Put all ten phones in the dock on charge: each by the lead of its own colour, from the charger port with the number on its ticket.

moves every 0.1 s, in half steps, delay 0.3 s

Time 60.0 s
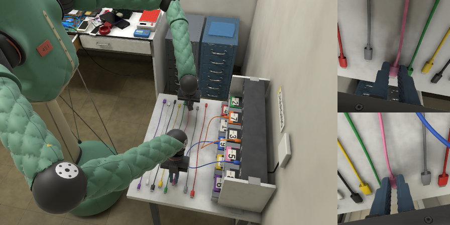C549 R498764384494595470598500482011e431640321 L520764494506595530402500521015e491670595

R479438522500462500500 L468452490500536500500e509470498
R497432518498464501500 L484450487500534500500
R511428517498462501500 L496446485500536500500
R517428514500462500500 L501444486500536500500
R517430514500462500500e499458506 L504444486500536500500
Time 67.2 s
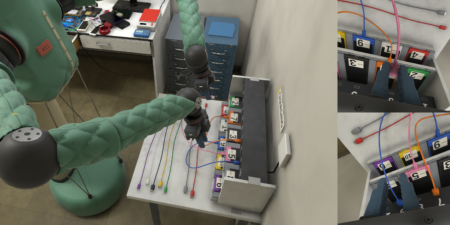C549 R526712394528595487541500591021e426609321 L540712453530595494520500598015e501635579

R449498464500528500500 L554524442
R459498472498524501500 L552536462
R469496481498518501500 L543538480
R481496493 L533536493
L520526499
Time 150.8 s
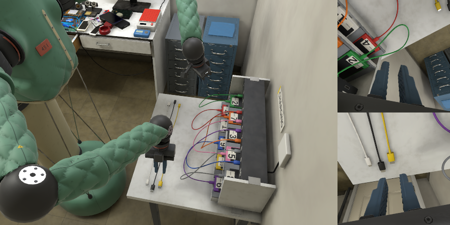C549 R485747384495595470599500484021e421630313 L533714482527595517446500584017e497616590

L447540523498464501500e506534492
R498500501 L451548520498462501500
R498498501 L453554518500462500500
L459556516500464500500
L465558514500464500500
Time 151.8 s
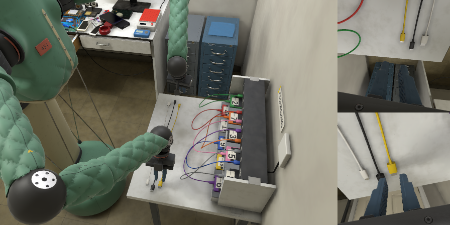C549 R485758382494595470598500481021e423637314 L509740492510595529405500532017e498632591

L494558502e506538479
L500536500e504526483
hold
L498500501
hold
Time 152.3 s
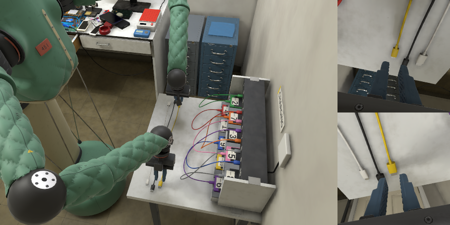C549 R485758382494595470598500481021e423637314 L507757494506595531402500519017e498643588

hold
R497510503 L497512503
R498524504 L497526503500502500500
R497530503 L498530501
R498526501 L498526501
R497520503 L498520501
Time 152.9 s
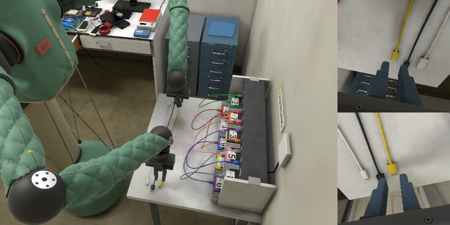C549 R484759383494595470598500481021e423638315 L507759494506595531402500519017e498645587

R497512503 L498514501
R497508503500500500500 L497510503
R498508501 L497508503
R500506503 L498506501
L498504501
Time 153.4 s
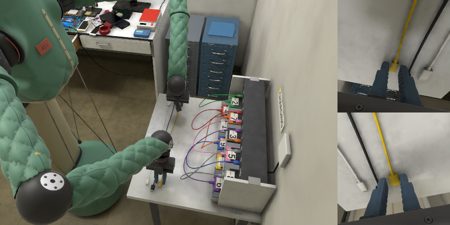C549 R484766383494595470598500481021e424642316 L507766494506595531402500520017e499649586

R498500501
hold
hold
R498498501500500500479 L498500501500500500483
hold
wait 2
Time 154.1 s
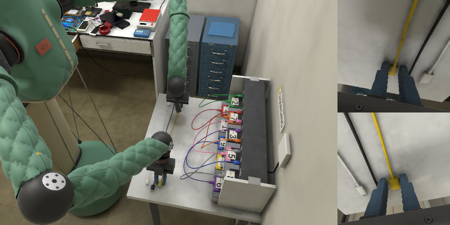C549 R484768383494595470598500481021e425643316 L507767494506595531402500520017e499650585

R498490504500498500500 L497490500
R498476507500496500500e512486508 L496476495500504500500
R500456510500494500500e509476505 L497456490500508500500e507474489
R502436512500492500500 L496438483500510500500
R502430506500484500500 L499424470500516500500
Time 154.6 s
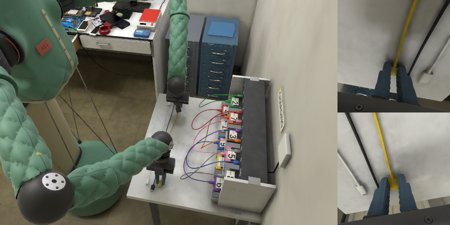C549 R484767383494595470598500482015e425643316 L507766493506595531402500520011e499650585

R503434497500476500500 L499426462500524500500
R503440487498468501500 L503426453500532500500
R505444481500466500500 L503430448500536500500
R505448478500464500500 L505432444500538500500
R505448475500464500500e461492475 L507430442500536500500e513460456
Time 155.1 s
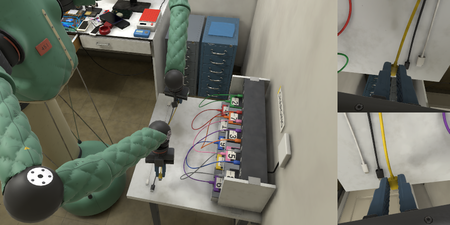C549 R485751384499595469600500496015e422634314 L507750486511595529406500535011e500640583

R505446475499464498500e460498476 L507430445500536500500e511456460
R502448475499464498500e462492477 L505432444500536500500e507464458
R505446475500464500500e466482481 L507436440500538500500e507466455
R510448474498464501500e469478484 L510442437498538501500e507472452
R511452473500464500500e467478486 L516446432497536500500
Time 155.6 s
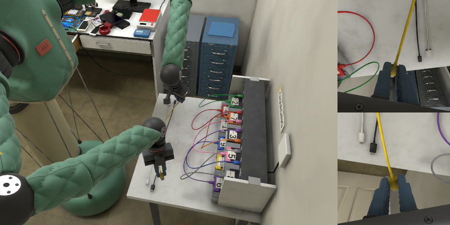C549 R487738377509595471596500529015e412628307 L508732471520595524424500565011e503628573

R514454470500464500500 L520454427499536498500
R516458469500464500500 L521462425500536500500
R519458466500464500500 L524468423500538500500
R519462466499466498500 L526478421499538498500
R523464465499464498500 L529482419499538498500e506498432
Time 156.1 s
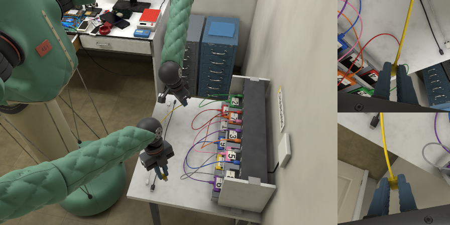C549 R490726369518595475580500560015e399622302 L512718452527595516450500587011e504619562

R525468464500464500500 L529488422500536500500
R527472464500464500500 L530490420499536498500
R529476463500464500500 L532492419497536500500
R531478462499464498500 L530490420497536500500
R530480464499466498500e501498502 L530498420500538500500
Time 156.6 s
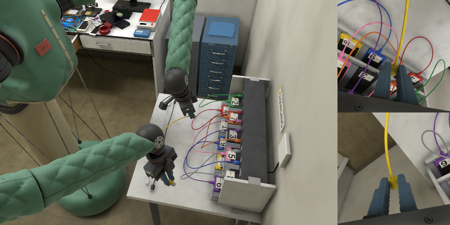C549 R496717359525595483556500583015e389618298 L520714430530595506482499598011e505616547

R528484469499468498500e504498502 L530510423499538498500
R522486474500474500500e507502502 L529534437499528498500
R519490479500480500500e510504502 L527564454499514498500
R513490487500486500500e514502504 L521586472
R505494496 L517596489
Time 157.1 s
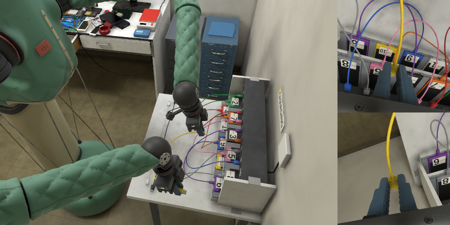C549 R505713349530595491528500596015e383617296 L528715408530595495516500599011e505620532

L513598500
L511600504
L510588502
L508580504
L509560505
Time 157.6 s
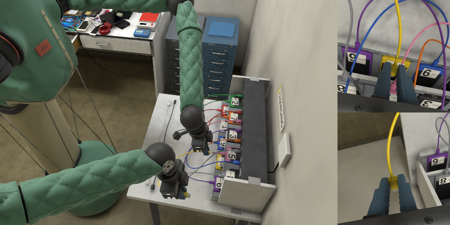C549 R507712346530595494520500598015e383617296 L534742402530595494519500598011e505638521

L509544511
L507524512
L503508510
hold
hold
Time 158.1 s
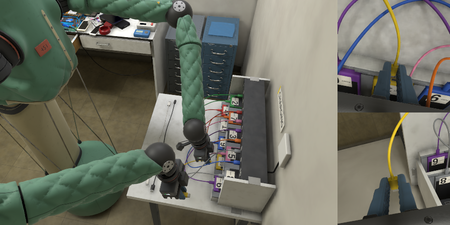C549 R507712346530595494520500598015e383617296 L536757403530595494519500598011e504647519

hold
hold
hold
R497496505
hold
hold
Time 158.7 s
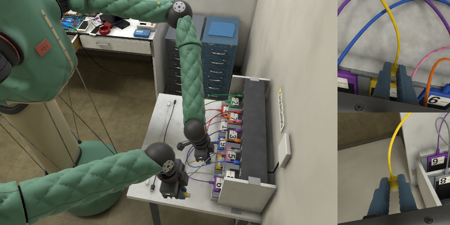C549 R507712346530595494520500598015e383617296 L537758403531595494519500598011e504648520

hold
L504496505
L511496507
L514496504
L511496501
L510496500
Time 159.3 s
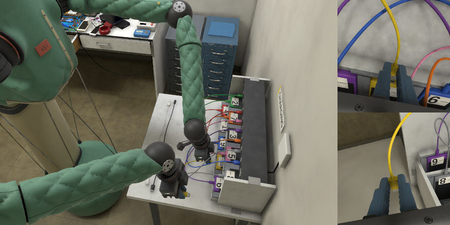C549 R507712346530595494520500598015e383617296 L537758403531595494519500598011e504648520

L510496500
L513496500
L518496500
L523496499
L522496498
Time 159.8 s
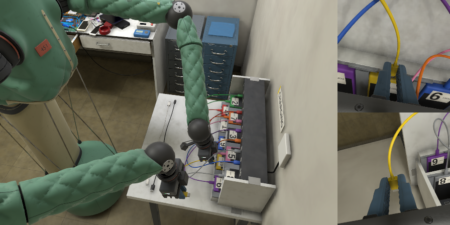C549 R507712346530595494520500598015e383617296 L541758403530595494519500598011e504649520

hold
hold
L508496501
L501496502
L497496503
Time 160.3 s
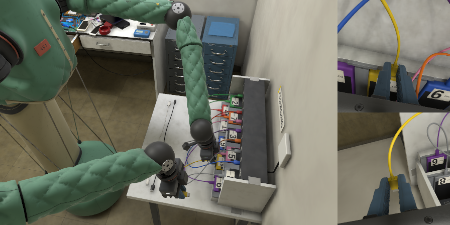C549 R507712346530595494520500598015e383617296 L542758403529596495519499598011e504649519

L494496502
hold
L494496502
hold
hold
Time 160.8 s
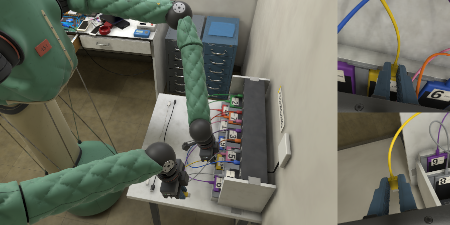C549 R507712346530595494520500598015e383617296 L542758403531595494519500598011e504649519

hold
L495496504500500500510
hold
hold
hold
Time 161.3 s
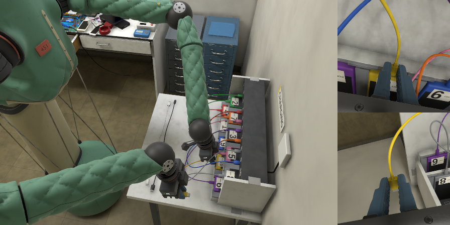C549 R507712346530595494520500598015e382617296 L542758403531595494519500598011e504649519

L494496502
L481492505
L467484507
L461464509
L461444509
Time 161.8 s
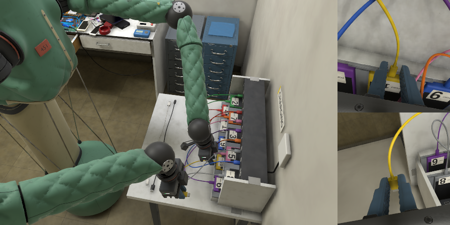C549 R507712346530595494520500598015e383617296 L540757404531595494519500598021e504648520

L468424508e503460503
L474408506e503450503
L477400506
R501498504 L474402506500500503500
R514492517 L475398508
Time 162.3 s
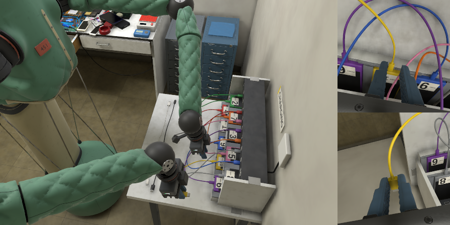C549 R507712346530595494520500598015e383617296 L532744405531595494519500598021e505640524

R527496532 L476406515
R541496546 L477420529500494500500
R553494557e583492535 L479436543500486500500
R561494564e593490543 L482458554500476500500
R566494567e598494549 L483478558501468502500
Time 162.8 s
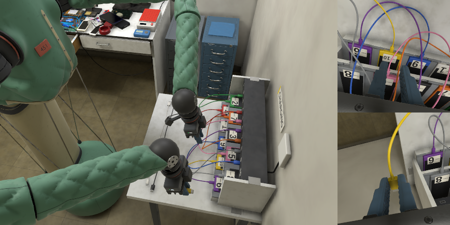C549 R511712350530595494520500598015e387617297 L526719408530595494519500598021e506624530

R570496569e603502555 L485488560500464500500
R572502565e600506558 L486494558500464500500
R574514548 L487496560500466500500
R576528533 L486496561500466500500
R564534512 L488498557501468502500e500502518
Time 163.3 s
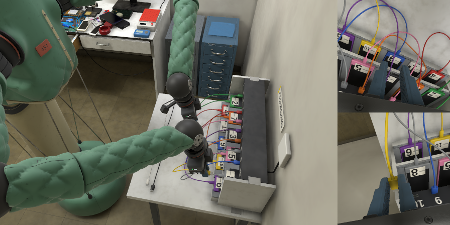C549 R529712367530595494520500598015e409613307 L522712422531595501493501600021e505617540

R552536501 L490498550501472502500
R539528494 L491496539500478500500
R525520495 L491496530500484500500
R512506498 L494496518502490499500
hold
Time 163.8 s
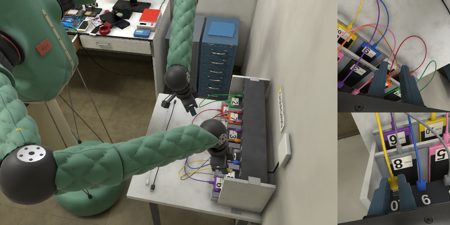C549 R548721371530595494520500598015e427619319 L519712437529595511464500593021e505615550

L497498503500500500500
hold
L498498501
hold
R504498499
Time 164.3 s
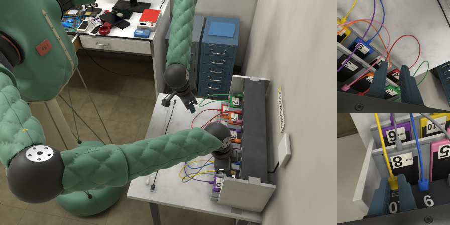C549 R550722371530595494520500598015e428620320 L519712439528595512460500591021e505615551

R509498495
R509496495
R509496498
R510496500
R511496501
R514496498
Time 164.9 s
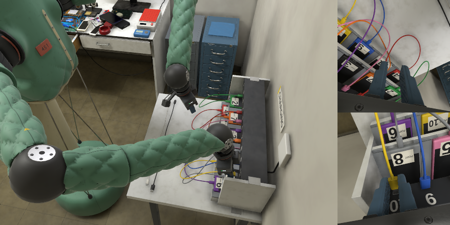C549 R551723370530595494520500598015e429621320 L519712439528595512460500592021e505615551

R519496497
R522496498
R519496497
R517496499
hold
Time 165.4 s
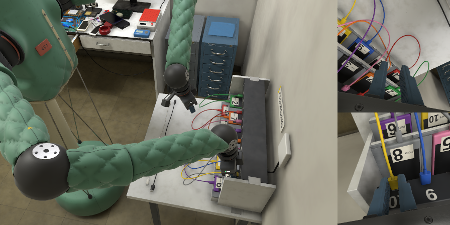C549 R554723369529596494520500598015e431622322 L518712439528595512460500592021e505615551

R510498500498500494500
R503498500e509504508
R498496501
R497496503
hold
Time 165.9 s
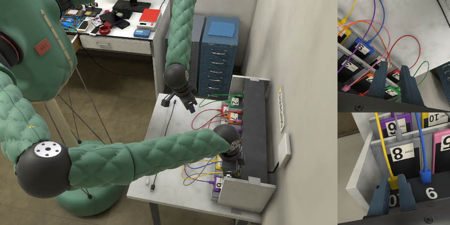C549 R555723369528596494520500598015e432622323 L518712438528595512460500592021e505616551

hold
R498496504500500500510
R498496504500500500507
hold
hold
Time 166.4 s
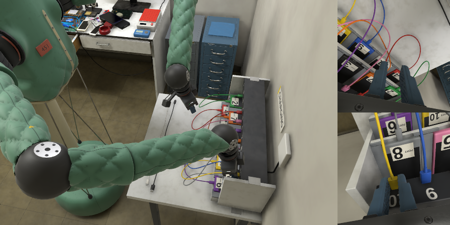C549 R555723369530595494520500598015e431621322 L519712439528595512460500592021e505615551

R494488502 L493498514500496500500
R493470504 L486502533500488500500
R484452506 L477508553500478500500
R466442510 L468514571500472500500
R442450512 L463522580500468500500
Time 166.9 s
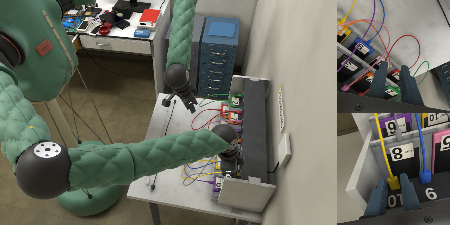C549 R554722369530595494520500598022e431620322 L519712439528595513459500591021e505615552

R419468518e463484474 L462530583500464500500
R406486518500506500500e464486475 L459538586500462500500
R415494516500520500500 L460544583500462500500
R426500514501530502500 L463550580500462500500e493536542
R435504512501536502500 L466552575500462500500
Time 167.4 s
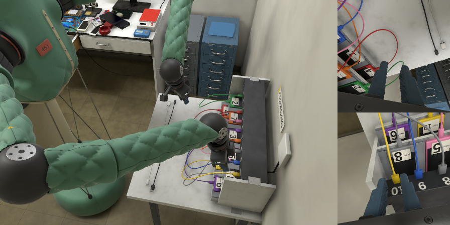C549 R543711371530595494520500598022e422614316 L511717457524595519437500577021e504618564

R435506512498538501495 L463556575501462502500
R433504514498538501500 L462556573501462502500
R433504514500538500500e503504500 L463556572500462500500
R432506512500538500500e504502502 L462562570500462500500
R432510515500538500500e503504500 L469564562500466500500
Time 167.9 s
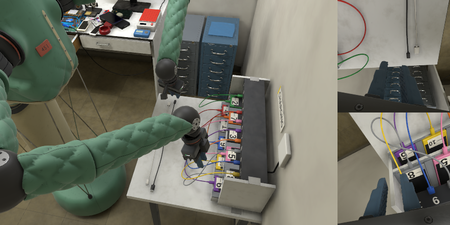C549 R523712375528595486545500589020e414612311 L501731478516595527414500550021e501627579

R436516514501536502500e507514502 L479570546500478500500
R438520513501536502500e511518504 L489566530500488500500
R438524513498538501500e514518504 L496558517500494500500
R439528511500538500500e511520504 L498542507
R442532512500538500500 L500520503
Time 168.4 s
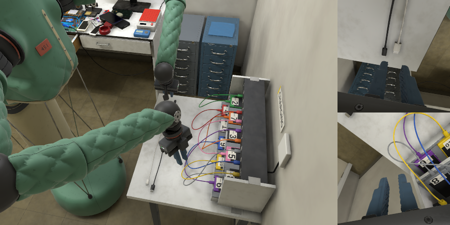C549 R506715378522595478573500569017e411612309 L493748495507595530402500522021e498639590

R444534510500536500500
R445538512500536500500 L498494501
R448542512501538502500
R454544510500538503500
R455546509498536501500e525528511
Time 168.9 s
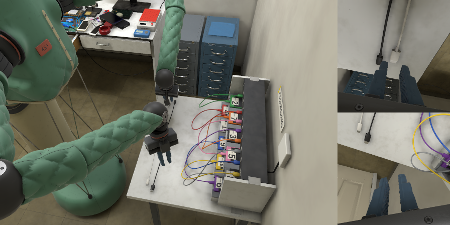C549 R489724382512595471593499536017e411618308 L493758497506595531402500519021e498644590

R455550511500538500500
R458550512500538500500
R461554509500538500500
R467556507500532500500
R474564506500522500500
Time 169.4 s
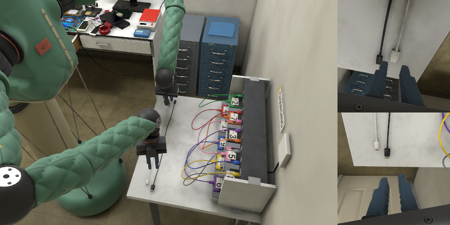C549 R477737384500595469600500502017e414627309 L493758497506595531402500520021e498644590

R482564507500512500500e524538514
R493554504
R497538503
R498516501
hold
